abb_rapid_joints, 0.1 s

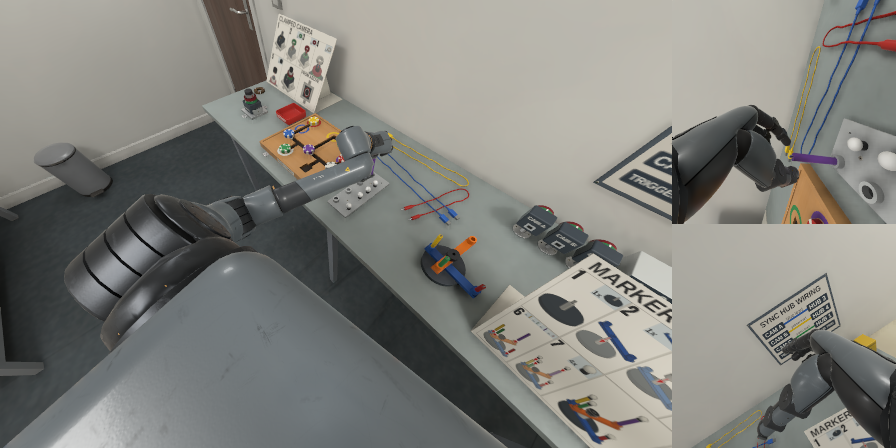R joints 7 68 38 126 -108 78 -82, 494 -276 500, 59 67 -45, 70 -70 -12, 96, tips 17 -13 122, 29 106 123, 6 107 125, -18 107 121. L joints 17 40 -24 96 10 -45 -1, 678 311 112, 43 40 -81, -83 52 -18, 19, tips 17 -22 124, 26 -71 125, 6 -44 74, -13 -40 66. Torso joints 740. Base. Head 37 57. Camera 105 42 631, 43 33 -84, 61 -79 0
T_ROB_R: MoveAbsJ [6.8,68.4,38.0,126.1,-107.9,78.2,-82.3], vmax, fine, tool0;
T_ROB_R: g_MoveTo 96.0;
T_ROB_R: Set_thumb [16.8,-12.7,121.9];
T_ROB_R: Set_index [29.1,106.0,123.5];
T_ROB_R: Set_middle [5.6,107.0,124.6];
T_ROB_R: Set_ring [-18.0,106.8,121.1];
T_ROB_L: MoveAbsJ [16.6,39.8,-23.9,96.2,9.9,-45.1,-0.7], vmax, fine, tool0;
T_ROB_L: g_MoveTo 19.0;
T_ROB_L: Set_thumb [16.6,-21.7,123.8];
T_ROB_L: Set_index [25.7,-70.8,124.7];
T_ROB_L: Set_middle [5.6,-43.5,74.4];
T_ROB_L: Set_ring [-13.1,-40.1,66.4];
Set_torso [740.0];
Set_base [0.0,0.0,0.0];
Set_head [37.4,57.4];

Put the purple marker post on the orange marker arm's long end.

T_ROB_L: MoveAbsJ [15.9,38.6,-24.2,94.5,8.0,-43.1,-0.4], vmax, fine, tool0;
T_ROB_L: g_MoveTo 12.7;
T_ROB_L: Set_thumb [17.0,-27.0,123.8];
T_ROB_L: Set_index [25.8,-67.7,124.7];
T_ROB_L: Set_middle [5.6,-43.5,74.5];
T_ROB_L: Set_ring [-13.3,-40.2,65.7];
